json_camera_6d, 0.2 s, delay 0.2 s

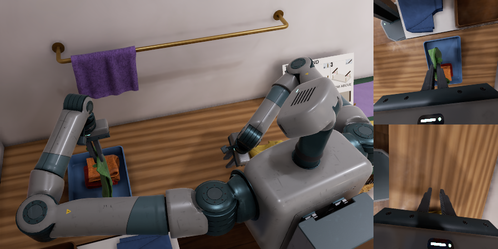R 177 161 1486, -21 45 87, -22 -89 40, 26. L -313 119 1223, 5 68 73, -97 22 -14, 8. Base. Camera 2099, 0 -68 -73
{"right": {"position": [0.177, 0.161, 1.486], "rotation": [-0.953, 0.107, -0.284, -0.220, -0.888, 0.403], "gripper": 0.026}, "left": {"position": [-0.313, 0.119, 1.223], "rotation": [0.250, 0.704, -0.664, -0.967, 0.215, -0.136], "gripper": 0.008}, "base": [0.000, 0.000, 0.000]}

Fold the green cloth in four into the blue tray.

{"right": {"position": [0.177, 0.161, 1.486], "rotation": [-0.953, 0.107, -0.284, -0.220, -0.888, 0.403], "gripper": 0.026}, "left": {"position": [-0.330, 0.165, 1.264], "rotation": [0.260, 0.703, -0.663, -0.966, 0.202, -0.164], "gripper": 0.006}, "base": [0.000, 0.000, 0.000]}
